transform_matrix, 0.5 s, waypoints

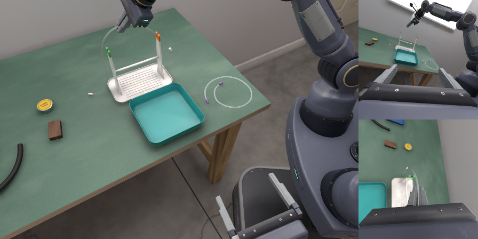R 748 -260 270, 60 -8 -79, 49 -75 45, 4. L 393 212 214, 35 -92 -19, -89 -39 24, 110. Camera 523 409 726, 4 -59 -81, -100 -7 0
right matrix: 0.632 0.487 0.602 0.748 0.655 -0.751 -0.081 -0.260 0.413 0.446 -0.794 0.270; gripper: 0.004
left matrix: 0.294 -0.890 0.347 0.393 -0.081 -0.386 -0.919 0.212 0.952 0.242 -0.186 0.214; gripper: 0.110

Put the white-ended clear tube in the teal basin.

right matrix: 0.628 0.483 0.609 0.699 0.651 -0.756 -0.072 -0.259 0.426 0.442 -0.790 0.341; gripper: 0.000
left matrix: 0.294 -0.890 0.348 0.393 -0.082 -0.386 -0.919 0.212 0.952 0.241 -0.187 0.215
